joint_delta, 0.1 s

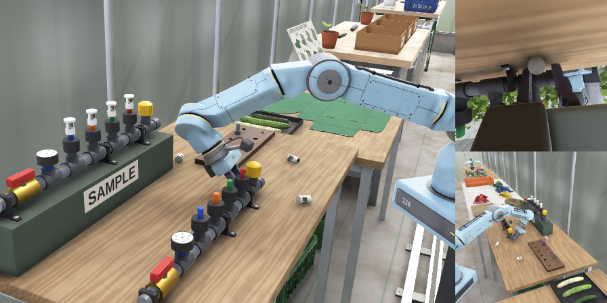R joints 19 68 0 51 -29 121 -25, 620 -147 24, -50 39 -77, -62 -79 0, 31. Torso joints 513. Base. Camera 1078 882 571, -35 -86 -37, -93 36 5

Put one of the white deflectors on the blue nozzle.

R499494500522515473513500 B500500500
